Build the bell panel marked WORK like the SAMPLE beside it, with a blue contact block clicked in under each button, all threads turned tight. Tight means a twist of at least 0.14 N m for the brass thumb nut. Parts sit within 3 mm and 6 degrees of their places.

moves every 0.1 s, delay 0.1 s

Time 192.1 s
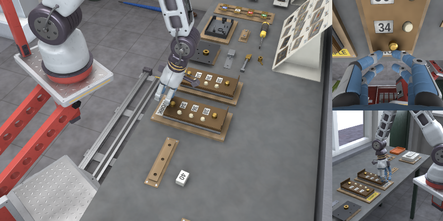C547 R500692448476597510463500407019t519482647i518518646m482518646r482482647e480544452

R523500472
R527500492
R519500510t501509498i500499500m500498500r500502500
R500500517t500503499i500501500m500501500r500499500
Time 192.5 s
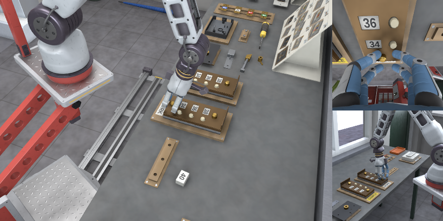C547 R507691443476597510464500407022t518480647i518518646m482518646r482482647e482547449

R487500508500498500500
R486500501500487500500r500499500
R493502498500474500500t500502500i500499500m500498500r500502500
R499501497500467500500t500505500i500496500m500495500r500505500
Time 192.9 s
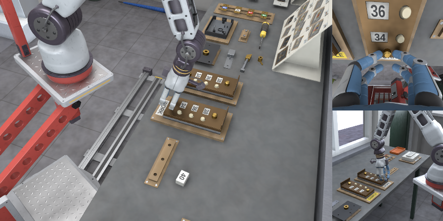C547 R504692446474597505481500402021t518482646i518519646m482518646r482482647e482546452

R500501497500468500500r500505500
R500500498500479500500t501500500i500496500m500495500r500505500
R500500499t500499500i500501500m500495500r500505500
Rm500495500r500505500
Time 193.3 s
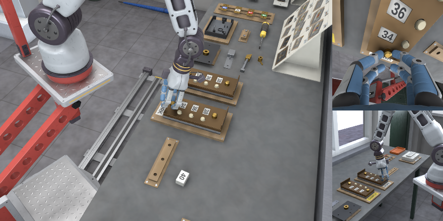C547 R504692445474597497511500401017t519484647i518517647m482513647r482487647e482546455

Rm500495500r500505500
Rm500495500r500505500
R500500500500501500500m500495500r500505500
R500500501500506500500t500509497i500488496m500490495r500511495
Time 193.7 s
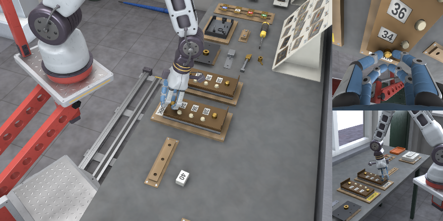C547 R504692445474597497511500401018t518483647i518518647m482507647r482493647e482546455

R500500501500513500500t500524489i500468484m500470481r500530481
R500500502500522500500t500535479i500453468m500457463r500543463
R501500503500529500500t500537475i500452462m500455458r500545458
R501500503500533500500i500452463m500455459r500545459
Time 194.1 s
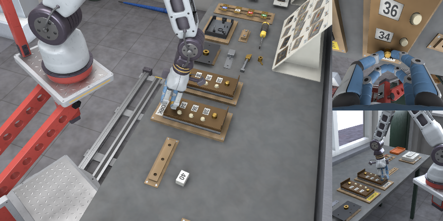C547 R504692446474597503489500401012t518486646i518514646m482504645r482495645e482546453

R501500502500532500500m500456460r500545460
R501499501500522500500
hold
hold
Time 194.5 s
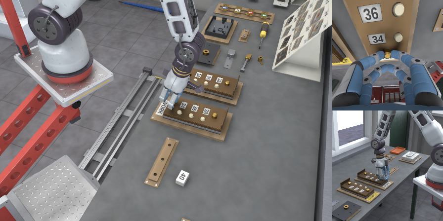C547 R504692447477597512454500411011t517487646i518514645m482504645r482495645e482546450

hold
R499499501500508500500
R500499501500514500500
R499499501500512500500
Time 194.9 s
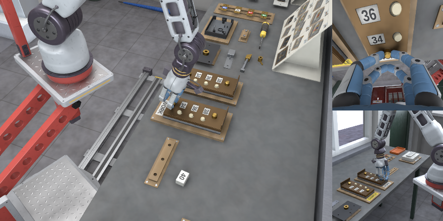C547 R504692447478597514445500416011t517487646i518514645m482504645r482495645e481546449

hold
hold
R499500501500508500500
R500499501500514500500
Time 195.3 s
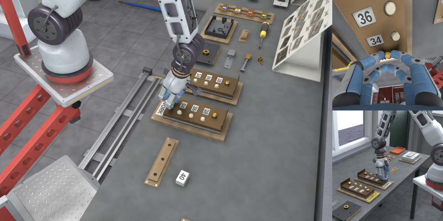C547 R505692448480597516439500421011t517487646i518514645m482504645r482495645e481546449

R499499501500512500500
hold
hold
hold
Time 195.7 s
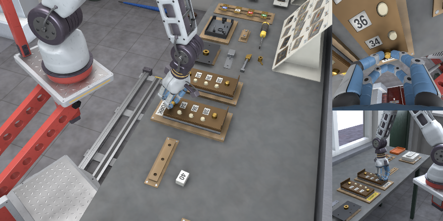C547 R505692448481597518431500427012t517486646i518514646m482504645r482495645e481546448

Rt502529483i499461475m500464472r500537472
Rt501510496i500485494m500486493r500514493
R498498500t500499500i500500501m500499500r500501500
Ri500501500m500501500r500499500
hold
Rt500501499i500500499m500500499r500500499
Rt500499499i500502499m500501499r500499499
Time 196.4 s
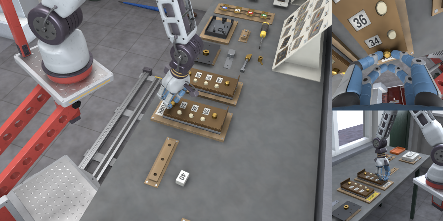C547 R505692448481597518431500428017t517483647i518516646m482507645r482493646e480545448

R500500500t500496499i500505500m500506500r500494500
Rt501495500i500506501m500511501r500490501
Ri500504501r500490501
Rt501500501i500501501m500507501
R500499500i500498500
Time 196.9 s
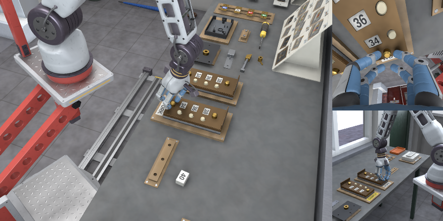C547 R505692448481597518431500428027t518478646i518521646m482517646r482483646e480545448

R500494500t500503500
R502489500500499500500
R510484496500493500500
R520482490500486500500t500499500i500501500m500502500r500498500
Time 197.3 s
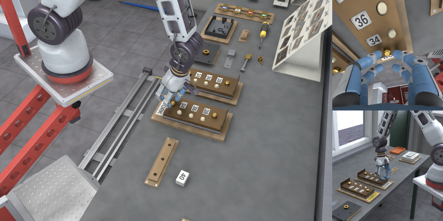C547 R505689448481597518432500427023t518481647i518519646m482518646r482481646e478544449

R533486484500478500500
R543493479500471500500
R549501477500467501500
R549505476500467500500
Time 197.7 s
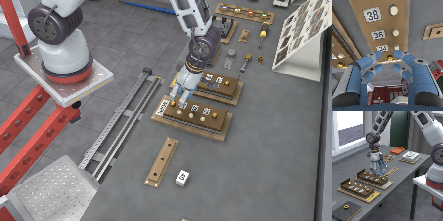C547 R519684441476597511460500408025t518480647i518520647m482520646r482480646e484548449

R546509478500469500500
R539510481499473499500
R526510488499483500500
R512507494500492500500
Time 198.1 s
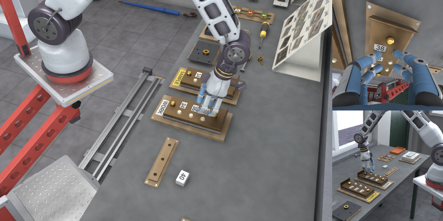C547 R537687432474596500501500400025t518480647i518520647m482520646r482480646e494558448

R504504498
hold
hold
hold
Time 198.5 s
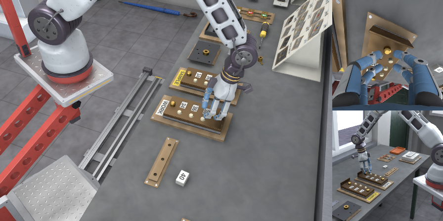C547 R539689431473596499504500400025t518480647i518520647m482520646r482480646e495559448

R500504500
R500508500t500501500i500498500m500499500r500501500
R499509500t500503499i500496499m500496499r500504499
R499507500500499499500t500509497i500487496m500487496r500513496
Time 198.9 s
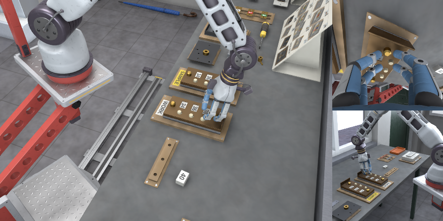C547 R539691431473596499504500400022t518481646i518519646m482519646r482481646e496560448

R500504499500492499500t500502500i500498500m500498500r500502500
R501501499500486500500t500498501i500502501m500498501r500502501
R500500499499489500500m500500502r500500502
Rm500497501r500503501
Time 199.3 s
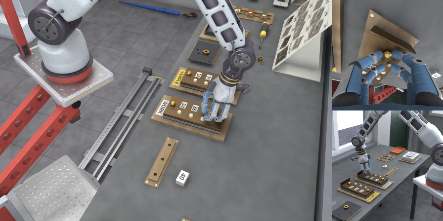C547 R539692431474597496517500402019t518482646i518517646m482514646r482485646e496560449

R500500500500499500500m500496500r500504500
Rm500495500r500505500
Rm500495500r500505500
R500501500500501500500m500495500r500504500
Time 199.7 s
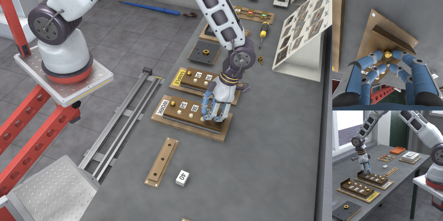C547 R539692431475597495518500402020t518482646i518518646m482509647r482491646e496560449

R500501500500505500500m500495500r500505500
R500501501500510500500t500508497i500489496m500490495r500510495
R500501501500514500500t500523489i500469484m500471481r500530481
R500500502500516500500t500534480i500455468m500457463r500543463
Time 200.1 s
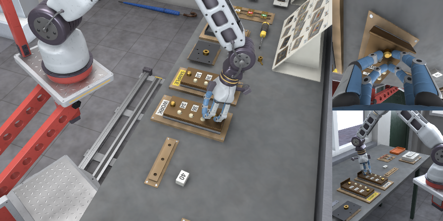C547 R539692431474597498506500400014t518485645i518515645m482505645r482495645e496561448

R500500502500518500500t500528485i500461475m500462471r500538471
R500500502500518500500t501522489i500469483m500470480r500531480
R500499501500512500500t501517492i500474488m500475485r500525485
Rt501521490i500469484m500470481r500530481
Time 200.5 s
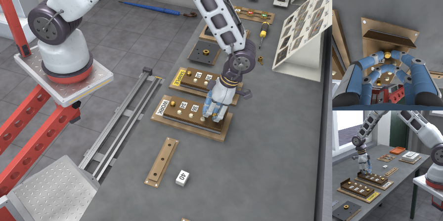C547 R539692432475597504484500401013t518486645i518514645m482505645r482495645e496561446

Rt501524487i500465479m500466476r500534476
Rt501528484i500460474m500462471r500538471
R499500500500502500500t500533479i500455467m500457463r500543463
R500500501500508500500t500534478i500454465m500456461r500544461
R500500501500514500500
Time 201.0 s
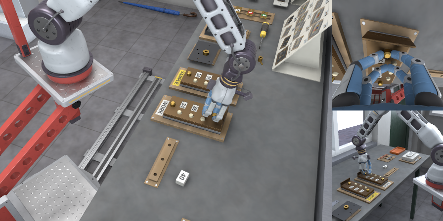C547 R539692432475597504483500401012t518486645i518513645m482504645r482495645e496561446

R499500501500511500500
R499499501500505500500
hold
hold
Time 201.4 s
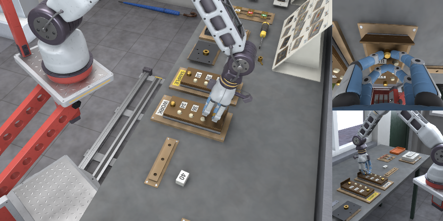C547 R539692433475597507470500404011t518486645i518513645m482504645r482495645e496561445

R499500501500508500500
R499500501500515500500
R499499501500512500500
hold
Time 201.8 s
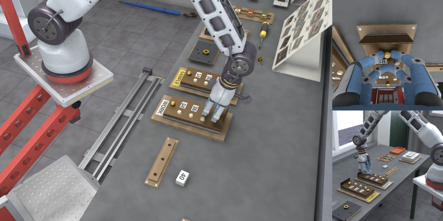C547 R539692433477597510459500409011t518486645i518513645m482504645r482495645e495561445

hold
R499500501500509500500
R500500502500515500500
R500499501500513500500
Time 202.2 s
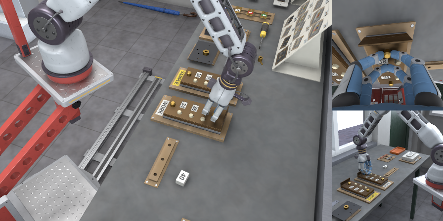C547 R540692433478597512451500413011t518486645i518513645m482504645r482495645e495561444

hold
hold
R499500501500507501500
R499499502501513501500t501527485i500463477m500464473r500536473
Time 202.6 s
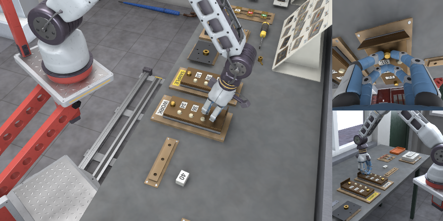C547 R540692434479597514445500417011t517486645i518513645m482504645r482495645e495561443

R499499501501511500500t500510496i500486494m500486493r500514493
R499499501500505500500t500499500i500499500m500499500r500501500
R499499501i500501500m500501500r500499500
hold
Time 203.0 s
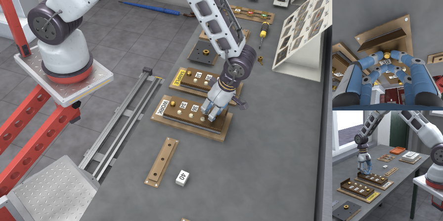C547 R540692434480597517435500424014t517484646i518514645m482505646r482494646e494561443

Rt500500499i500500499m500500499r500500499
Rt500498499i500502499m500502499r500498499
Ri500502500
Rt500498500i500502500
Rm500504501r500496501
Rt501499501i500501501m500508501r500492501
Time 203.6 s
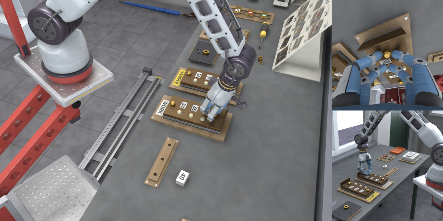C547 R540692434480597517435500424021t517481645i518518645m482509645r482491645e494561443

R500499500t501500501m500509501r500491501
R500495500i500501501m500507501r500493501
R498491501500499500500t500501501
R490488504500495500500m500502501
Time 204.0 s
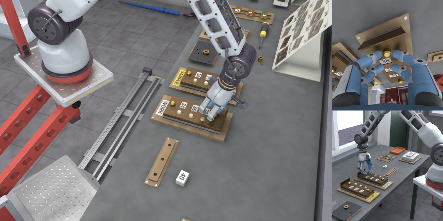C547 R539690434480597517435500424022t518481646i518519646m482518646r482482646e493559443

R479487507500489500500t500499500i500502500m500503500r500498500
R465491512500481500500r500498500
R454496516500475500500m500502500
R448499518500472500500
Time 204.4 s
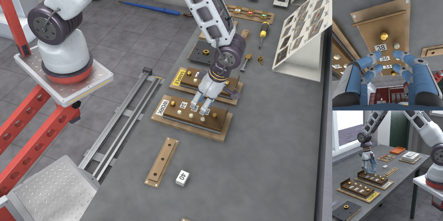C547 R526687438477597511455500410025t518480646i518520646m482520646r482480646e487551447

R448500518500472500500
R453503517500474500500
R460505515500477501500
R474505509500485501500
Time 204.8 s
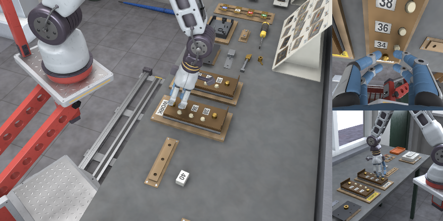C547 R509687444475597503487500401025t518480646i518520646m482520647r482480646e481545452

R487503504500493501500
hold
R500500501
hold
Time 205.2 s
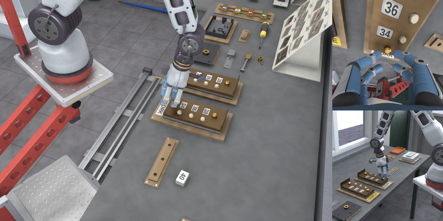C547 R503689445474596501497500400025t518480646i518520646m482520647r482480646e480544454

hold
R500505500
R500509500t500501500i500499500m500498500r500501500
R500510500t500502499i500497499m500496499r500503499
R500507500500499499500t500509497i500487496m500486495r500514495
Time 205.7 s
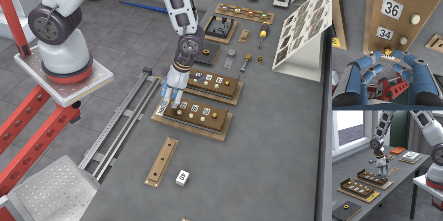C547 R503691445474596501497500400024t518480646i518520646m482520647r482480646e482546454

R500504499500492499500t500502500i500499500m500498500r500502500
R500501498500486500500t500502501i500503501m500498501r500502501
R500500499500489500500t500496502m500501503r500499503
R500500500500495500500m500497501r500502501
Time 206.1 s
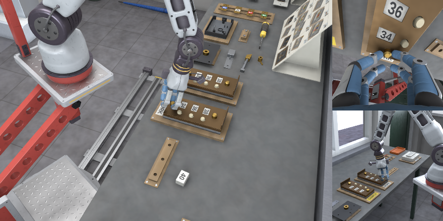C547 R503692445474597498507500400018t518483646i518518646m482514646r482486645e482546454

Rm500496500r500504500
Rm500495500r500505500
Rm500495500
R500500500500501500500m500495500r500504500
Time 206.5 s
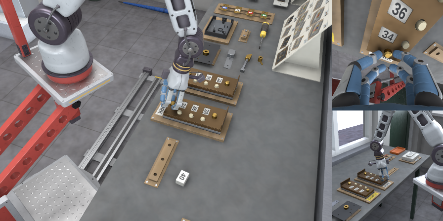C547 R503692445474597497512500401023t518481647i518520646m482511647r482489646e482546455

R500500500500505500500i500501501m500495500r500505500
R500500501500510500500r500505500
R500500501500514500500t500512496i500485495m500485492r500515493
R500500502500516500500t500524489i500468484m500469479r500530480
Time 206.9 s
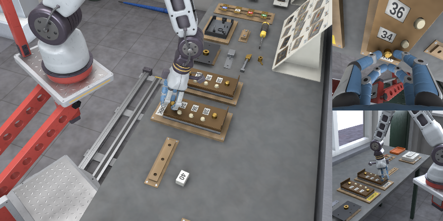C547 R503692445474597499505500400024t518480647i518520647m482506647r482493647e482546454

R500500502500518500500t500532482i500458473m500458466r500540467
R500500502500518500500t500528484i500461475
R500500501500512500500t501528484i500460474r500540468
R500500500t501530482i500458472m500457464r500542466
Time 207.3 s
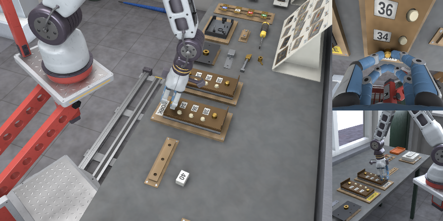C547 R504692446475597505481500402012t518487645i518514645m482504646r482495645e482546452

Rt501533478i500455467m500454458r500545460
hold
R500500500500502500500
R500500501500508500500
R500500501500514500500
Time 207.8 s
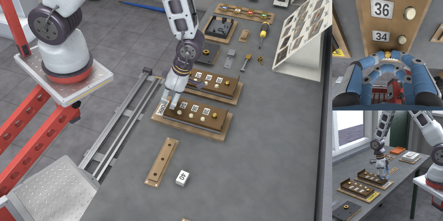C547 R504692446475597506475500403012t518487645i518514644m482504645r482495645e482546452

R500500501500512500500
hold
hold
R499500501500507500500
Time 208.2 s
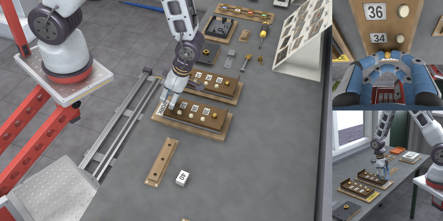C547 R504692447476597509464500407011t518487645i518514644m482504645r482495645e482546451

R499500501500513500500t501526485i500464478m500462471r500537472
R499499501500511501500t500509496i500486495m500485493r500515493
Rt500499500i500500501m500499500r500501500
Rm500501500r500499500
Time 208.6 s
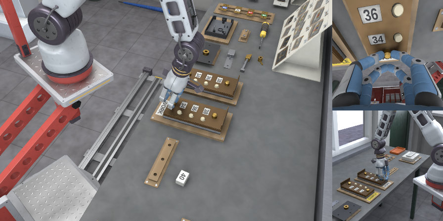C547 R505692447477597512453500412013t518486645i518514645m482505646r482494646e482546450

R498499501501501500500i500500499
Rt500500499i500500499m500500499r500500499
Rt500498499i500502499m500502499r500499499
Rt500497499i500502499r500498499
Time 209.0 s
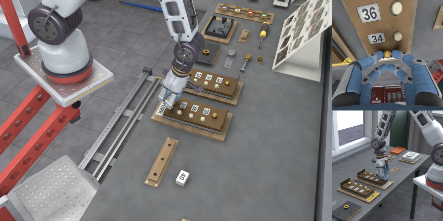C547 R504692447477597513452500412017t518483645i518517645m482507646r482492646e481546450

Rt500498500i500502499
Rt500499501i500502500m500503500r500497500
Ri500502502m500507501r500493501
Rt501500501m500510501r500491501
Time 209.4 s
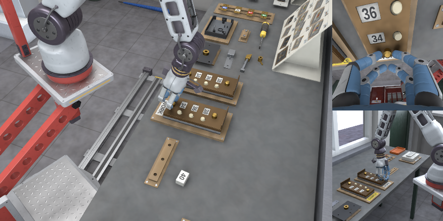C547 R504692447477597513452500412022t518481645i518519645m482509646r482490645e481546450

R500495500t501500501i500500501
R500489500t501498501i500501500m500507500r500493500
R500480500t500495500i500505500m500508500r500492500
R500473500499500499500t500491500i500508500m500510500r500490500
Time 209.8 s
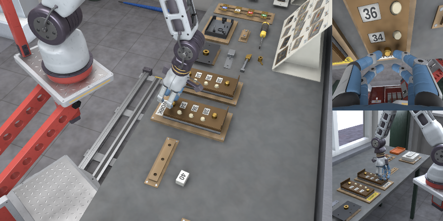C547 R504689447477597513452500412024t519480646i518520646m482519646r482481646e478543451

R499465500497500495500t500489500i500511500m500511500r500489500
R498462501495500491500t500489500i500512500m500512500r500488500
R498461502492500487500t500489500i500512500m500512500r500488500
R498462502491500484500t500489500i500512500m500512500r500488500
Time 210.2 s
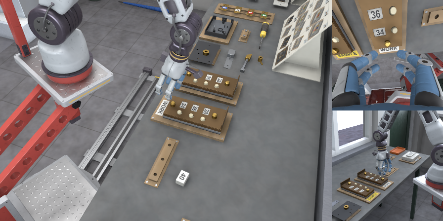C547 R504677447484598509452500412046t519469646i518531646m482530647r482470646e467535455

R498464501493500488500t500491500m500509500r500491500
R499468500
R500477500
R500484500500500500500
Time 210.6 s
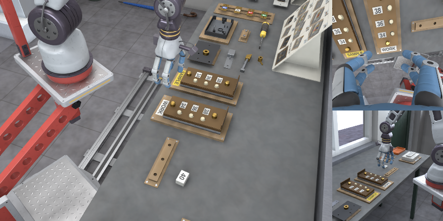C547 R504661447500600500452500412069t519457646i518542646m482542647r482458646e445526462

R500492500
hold
hold
hold
